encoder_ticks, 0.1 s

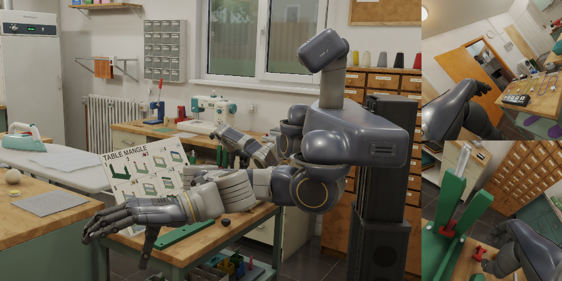R joints 70 69 -33 31 -5 -87 77, 289 -800 68, -1 0 -100, -65 -76 0, 39, tips 15 20 124, 24 74 125, 7 74 125, -10 40 66, -22 39 59. L joints -21 81 77 127 -18 -90 -74, 461 419 282, 55 21 -81, -76 -28 -59, 96, tips 15 12 123, 21 -106 124, 4 -106 125, -13 -107 122, -28 -104 102. Torso joints 553. Base. Camera 228 1094 644, 10 -97 -22, -99 -11 3
2840,2834,1673,2399,1986,1057,2919,39,15,20,124,24,74,125,7,74,125,-10,40,66,-22,39,59,1811,2975,2929,3495,1840,1025,1203,96,15,12,123,21,-106,124,4,-106,125,-13,-107,122,-28,-104,102,553,0,0,2048

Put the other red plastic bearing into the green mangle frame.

2840,2833,1674,2396,1986,1062,2921,39,15,20,124,24,74,125,7,74,125,-10,40,66,-21,40,59,1810,2975,2929,3495,1840,1026,1203,96,15,12,123,21,-106,124,4,-106,125,-13,-107,122,-28,-104,102,553,0,0,2048
